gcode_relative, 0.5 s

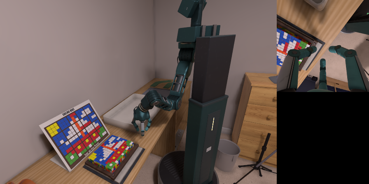R -29 439 915, 3 2 -100, -81 -58 -3, 41, tips 0 -29 153, 25 14 152, -25 14 152. Base. Camera -644 735 1443, 84 -39 -38, -45 -89 -7

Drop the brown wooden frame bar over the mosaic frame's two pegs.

G91 G1 X-0.7 Y-1.1 Z1.2 A0.0 B0.0 C0.0 S41.0
